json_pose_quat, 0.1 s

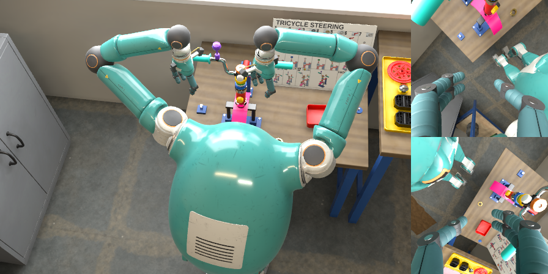R 318 -16 442, 0 0 -100, 73 68 0, 43, tips 0 -31 146, 12 29 146, -12 29 146. L 281 244 421, 0 0 -100, -61 -79 0, 52, tips 0 35 146, 12 -34 146, -12 -34 146. Base. Camera -629 -194 1704, 48 21 -85, 29 -95 -7
{"right": {"position": [0.318, -0.016, 0.442], "rotation": [0.001, 0.401, 0.916, 0.000], "gripper": 0.043, "thumb": [0.000, -0.031, 0.146], "index": [0.012, 0.029, 0.146], "middle": [-0.012, 0.029, 0.146]}, "left": {"position": [0.281, 0.244, 0.421], "rotation": [0.002, -0.947, 0.321, 0.001], "gripper": 0.052, "thumb": [0.000, 0.035, 0.146], "index": [0.012, -0.034, 0.146], "middle": [-0.012, -0.034, 0.146]}, "base": [0.000, 0.000, 0.000]}

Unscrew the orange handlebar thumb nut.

{"right": {"position": [0.319, -0.015, 0.441], "index": [0.012, 0.030, 0.147], "middle": [-0.012, 0.030, 0.147]}, "left": {"position": [0.282, 0.245, 0.421]}}
